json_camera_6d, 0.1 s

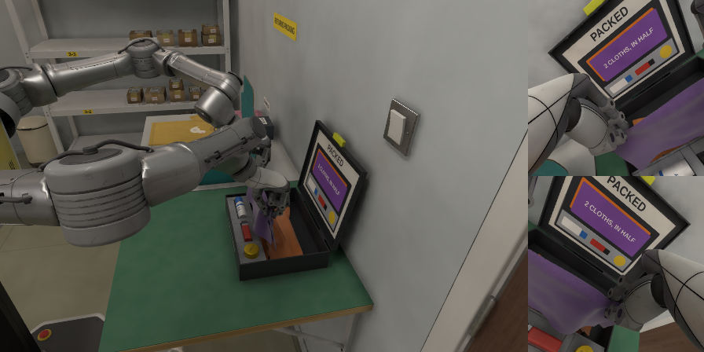R 21 88 851, 5 84 55, 98 -15 15, 0, tips 16 36 134, 25 51 135, 4 52 135, -11 47 60. L -17 -19 992, 5 84 54, -98 16 -15, 0, tips 16 -38 133, 26 -49 134, 8 -49 134, -11 -47 60. Base. Camera 701, 2 -85 -53
{"right": {"position": [0.021, 0.088, 0.851], "rotation": [-0.211, -0.527, 0.823, 0.976, -0.153, 0.152], "gripper": 0.000, "thumb": [0.016, 0.036, 0.134], "index": [0.025, 0.051, 0.135], "middle": [0.004, 0.052, 0.135], "ring": [-0.011, 0.047, 0.060]}, "left": {"position": [-0.017, -0.019, 0.992], "rotation": [0.212, 0.522, -0.826, -0.976, 0.157, -0.151], "gripper": 0.000, "thumb": [0.016, -0.038, 0.133], "index": [0.026, -0.049, 0.134], "middle": [0.008, -0.049, 0.134], "ring": [-0.011, -0.047, 0.060]}, "base": [0.000, 0.000, 0.000]}

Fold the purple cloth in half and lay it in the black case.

{"right": {"position": [0.021, 0.088, 0.851], "rotation": [-0.211, -0.527, 0.823, 0.977, -0.152, 0.152], "gripper": 0.000, "thumb": [0.018, 0.058, 0.126], "index": [0.022, 0.041, 0.131], "middle": [0.005, 0.043, 0.130], "ring": [-0.011, 0.046, 0.060]}, "left": {"position": [-0.017, -0.020, 0.992], "rotation": [0.212, 0.523, -0.826, -0.976, 0.156, -0.151], "gripper": 0.000, "thumb": [0.018, -0.056, 0.127], "index": [0.022, -0.041, 0.130], "middle": [0.006, -0.041, 0.130], "ring": [-0.011, -0.047, 0.060]}, "base": [0.000, 0.000, 0.000]}
